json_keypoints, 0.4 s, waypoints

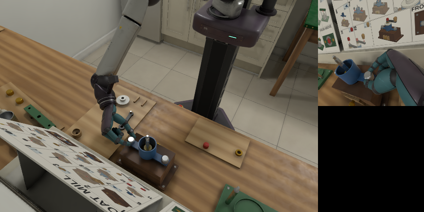R 695 -44 102, -5 86 -50, 100 6 0, 8, tips 15 30 124, 16 62 126, 6 44 70, -10 40 62, -21 39 56. Base. Camera 1005 242 730, -58 -33 -74, -52 85 3
{"arm": {"points": [701.3, -147.4, 161.6, 680.6, -44.6, 101.6, 708.8, -42.8, 101.7], "thumb": [14.8, 29.9, 124.5], "index": [15.8, 62.4, 125.5], "middle": [6.4, 43.9, 70.2], "ring": [-9.7, 40.1, 62.1], "little": [-20.7, 39.3, 56.1]}, "base": [0.0, 0.0, 0.000]}

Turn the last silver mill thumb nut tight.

{"arm": {"points": [657.4, -141.5, 161.8, 683.8, -40.3, 102.1, 702.6, -47.2, 102.1], "thumb": [20.0, 68.3, 105.7], "index": [22.7, 25.6, 105.7], "middle": [6.4, 43.9, 65.8], "ring": [-9.6, 40.5, 57.8], "little": [-20.7, 39.5, 53.8]}, "base": [-0.1, 0.0, 0.000]}
